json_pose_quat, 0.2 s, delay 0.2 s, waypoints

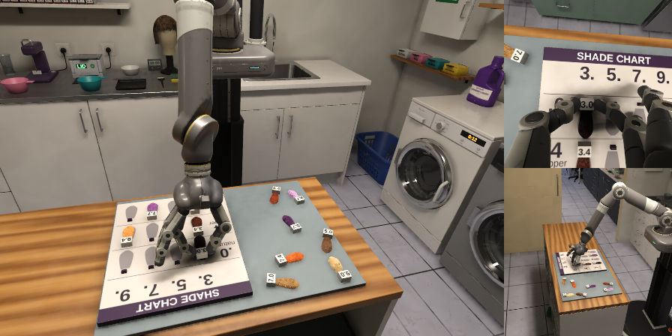R 692 -172 65, 37 -5 -93, -1 -100 5, 21, tips 0 -25 175, 30 95 176, 0 19 177, -30 95 176. Base. Camera 1218 -208 617, -81 24 -53, 26 97 4
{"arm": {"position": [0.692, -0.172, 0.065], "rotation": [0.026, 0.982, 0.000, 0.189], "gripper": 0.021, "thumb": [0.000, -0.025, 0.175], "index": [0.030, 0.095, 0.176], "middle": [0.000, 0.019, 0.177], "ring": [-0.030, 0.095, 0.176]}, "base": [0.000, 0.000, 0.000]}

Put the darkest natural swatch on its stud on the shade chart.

{"arm": {"position": [0.692, -0.173, 0.055], "gripper": 0.006, "thumb": [0.000, -0.016, 0.173], "middle": [0.000, 0.006, 0.172], "ring": [-0.030, 0.094, 0.177]}, "base": [0.000, 0.000, 0.001]}
